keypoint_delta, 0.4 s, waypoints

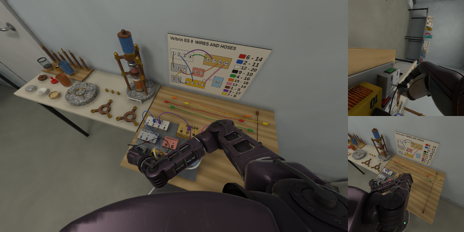R -161 573 184, -6 64 77, -100 0 -8, 1, tips 13 29 105, 13 48 105, 5 38 53, -8 36 47, -18 35 43. Base. Head -5 57. Camera 646, 0 84 54, 100 0 0

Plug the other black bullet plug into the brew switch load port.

R500506500495501500504501501t503517494i503484493m500500500r500500500l500500500 B500500500 E499500
